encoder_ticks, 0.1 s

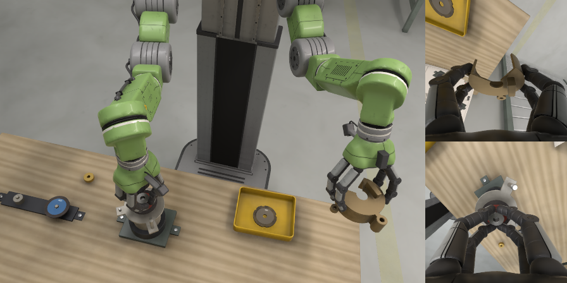R joints -13 20 36 60 112 157 152, 577 -82 137, 0 0 -100, 89 -46 0, 0, tips 19 -8 147, 18 8 146, -18 9 146, -18 -7 146. L joints 24 -27 78 75 132 131 44, 483 377 197, 34 15 -93, -43 90 -1, 80, tips 19 49 146, 18 -47 147, -18 -47 146, -18 49 147. Torso joints 783. Base. Camera 941 148 859, -61 -13 -78, -25 97 3
1899,2279,2455,2734,3322,3838,3780,0,19,-8,147,18,8,146,-18,9,146,-18,-7,146,2322,1738,2939,2900,3555,3536,2549,80,19,49,146,18,-47,147,-18,-47,146,-18,49,147,783,0,0,2048

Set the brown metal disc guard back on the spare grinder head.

1899,2277,2462,2729,3320,3840,3768,0,19,-7,146,18,6,145,-18,7,145,-18,-6,145,2322,1737,2939,2901,3555,3536,2549,65,18,17,141,22,3,133,-14,2,132,-14,-4,132,783,0,0,2048
